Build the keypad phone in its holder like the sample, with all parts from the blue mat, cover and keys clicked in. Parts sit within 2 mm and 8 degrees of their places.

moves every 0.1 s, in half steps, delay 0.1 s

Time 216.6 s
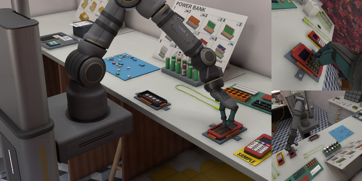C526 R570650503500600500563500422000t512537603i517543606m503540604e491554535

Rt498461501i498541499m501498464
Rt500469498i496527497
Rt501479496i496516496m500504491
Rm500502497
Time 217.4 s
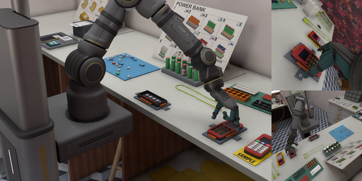C526 R570650503500600500563500422059t512490603i513586605m505536563e491554535

R500490500
R500488500
R500486500
hold
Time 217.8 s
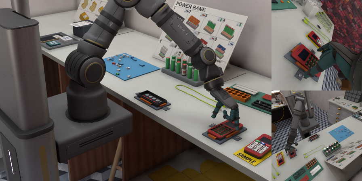C526 R570649503500600500563500422059t512490603i513586605m505537563e491554535

hold
hold
hold
hold
B499500500
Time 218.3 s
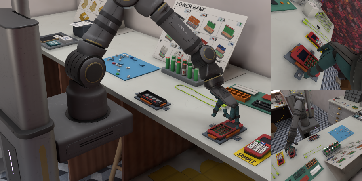C526 R570647503500600500563500422059t512490603i513586605m505537563e490553535

B490499501
B476496501
B462494502
B459493502
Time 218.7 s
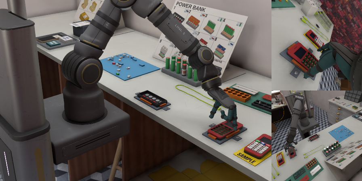C526 R566648499500600500563500422059t512490603i513586605m505537563e487553532

B466495502
B482497501
hold
hold
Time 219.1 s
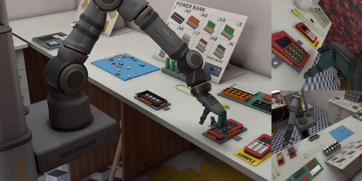C526 R558647490500600500563500422059t512490603i513586605m505537563e478553522

hold
hold
hold
hold
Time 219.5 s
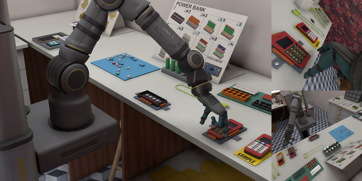C526 R559647491500600500563500422059t512490603i513586605m505537563e478553522

hold
R500494500t501507501i500497500
R500488500t501511498i500492497
R499478504t500514493i499488491
R494472511t500513487i500491489
R485470530503498496500t500511489i500491488
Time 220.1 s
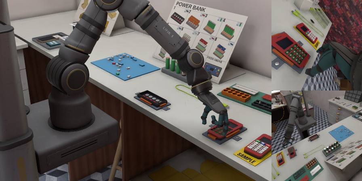C526 R559646491500600500563500423043t513501602i513576603m505537563e478553521

R473472552503494494500t500511493i501490493
R458480580502490490500t500510497i501490497
R445488606500488486500t501511499i501491499
R436496625499488482500t501510500i501492500
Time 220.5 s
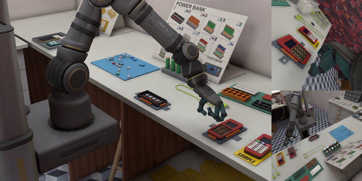C526 R555642498503600501565499424023t513515591i513564591m505537563e471550521

R428498636500488478500
R426500640498486475500i501495500
R423500641498486473500t499494499i500498499
R421500641498486473500t500497499i501495499m500500498
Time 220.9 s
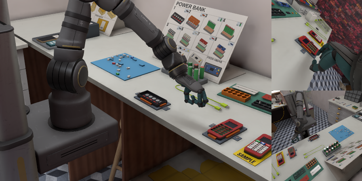C526 R545641517514599501569491429009t514525591i515556591m505537563e460547524

R421500641500486474500t501500500i500499501m500499500e451500516
R420500639502484478500t501503500i500500501m500500501e457504517
R420500637505484481500t500501500m500500501
R418500634509484485500t500502499i500497499m500500499
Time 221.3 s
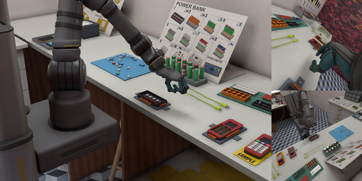C526 R534641539527596502573481434009t515523591i515553592m505536562e451546527

R418500634514484490500t500502500i500500499m500501500
R417502632517482495500m500500501
R417502630520482499500i500501500m500500501
R417502628524482504500
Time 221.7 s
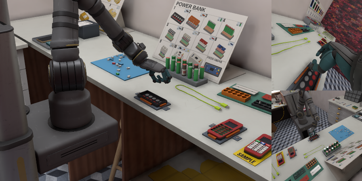C526 R521641561534594510577479440008t515525590i515553591m505537562e445548530

R416500628525480508500
R416500626527480511500
R414502625525480510500
R414508623525480510500
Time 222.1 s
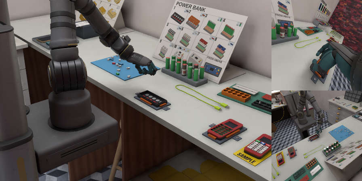C526 R508641581530592525583488446007t515525590i515554591m505536563e441549532

R415516619523482508500
R423528607519484505500
R434540592516486503500
R452546567
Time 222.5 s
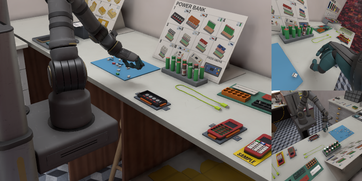C526 R495643600523590538588498453007t515525590i515554591m505536563e437552537

R468548545506494499500
R484542524504496501500
R494532511
R500520502502498500500
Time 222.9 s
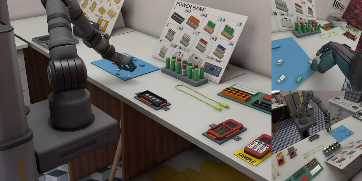C526 R488650609521588543590500457007t515525590i515554591m505536563e434558544

hold
hold
hold
hold
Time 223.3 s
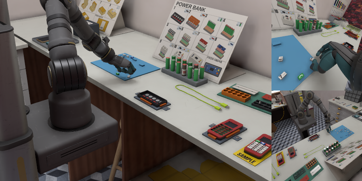C526 R487653610521587544590500457007t515525590i515554591m505536563e433559545

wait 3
R502500498
hold
hold
R502498498
hold
R502498498
hold
hold
R508504503
R511508506500502500500
R515514509
